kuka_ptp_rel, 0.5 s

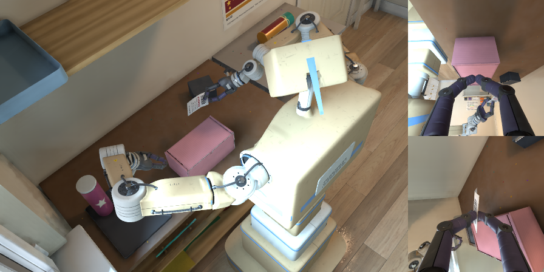R joints 98 32 -108 112 -20 -25 -76, 494 -16 220, 55 65 -53, -31 -42 -85, 0, tips 0 -5 144, 0 5 145. L joints 113 60 -122 88 -51 47 -50, 413 306 187, 0 -67 -74, 100 0 0, 0, tips 0 6 146, 0 -7 146. Torso joints 466. Base. Camera -313 601 1259, 51 -36 -79, -69 -72 -12

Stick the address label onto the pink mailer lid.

R: PTP_REL {A1 1.07, A2 -10.91, A3 -1.21, A4 -11.56, A5 2.99, A6 25.58, A7 -10.50}
L: PTP_REL {A1 0.49, A2 0.07, A3 0.07, A4 0.17, A5 -0.37, A6 0.10, A7 0.11}
SET_torso({t1 -2.7})
